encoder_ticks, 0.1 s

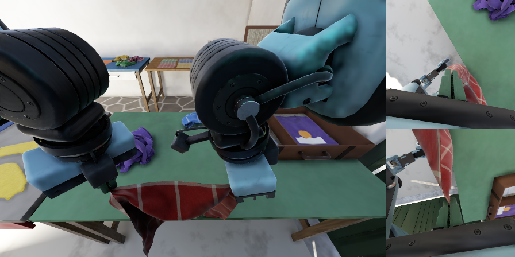R joints 154 19 -102 125 -52 91 4, 285 -103 1132, 0 -34 -94, 100 1 0, 2. L joints 144 39 -92 134 123 -96 -40, 285 165 1131, 0 18 -98, 72 -69 -13, 3. Torso joints 454. Base. Head 0 41. Camera 168 0 1378, 75 0 -66, 0 -100 0
3795,2261,889,3466,1461,3086,2099,2,3689,2487,997,3576,3442,958,1590,3,454,0,0,2048,2047,2519

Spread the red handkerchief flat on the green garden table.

3781,2256,881,3492,1455,3061,2126,0,3682,2442,970,3592,3436,954,1626,6,455,0,0,2048,2047,2520
